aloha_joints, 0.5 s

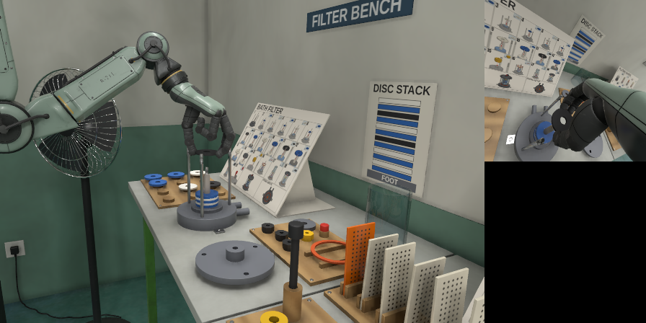R joints -37 -3 127 -21 -93 31, 456 215 174, -1 1 -100, 100 0 -1, 49, tips 20 22 149, 31 89 150, 8 90 150, -13 51 67. Torso joints 769. Base. Camera 657 -651 353, -13 97 -23, 99 13 1
[-0.652, -0.056, 2.213, -0.366, -1.618, 0.538, 0.42, 0.020, 0.022, 0.149, 0.031, 0.089, 0.150, 0.008, 0.090, 0.150, -0.013, 0.051, 0.067, 0.769, 0.000, 0.000, 0.000]

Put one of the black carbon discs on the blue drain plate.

[-0.653, -0.082, 2.170, -0.371, -1.553, 0.563, 0.30, 0.021, 0.035, 0.147, 0.031, 0.082, 0.149, 0.008, 0.084, 0.149, -0.013, 0.051, 0.068, 0.769, 0.000, 0.000, 0.000]
